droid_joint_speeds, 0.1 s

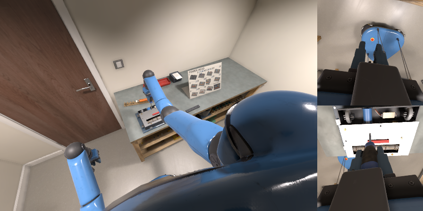R joints 4 44 57 0 -101 -11, 675 -255 1069, 0 0 -100, 12 -99 0, 30. L joints 3 -2 114 0 -112 -3, 411 230 1003, 0 0 -100, 0 -100 0, 22. Torso joints 844. Base. Head -27 52. Camera 98 -34 1763, 55 -28 -79, -45 -89 0

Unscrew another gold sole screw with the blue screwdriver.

[0.14, -0.07, 0.12, 0.03, -0.04, 1.83, 1.00, 0.00, 0.00, 0.00, 0.00, 0.00, 0.00, 0.77, 0.000, 0.000, 0.000, 0.00, 0.00, 0.00]
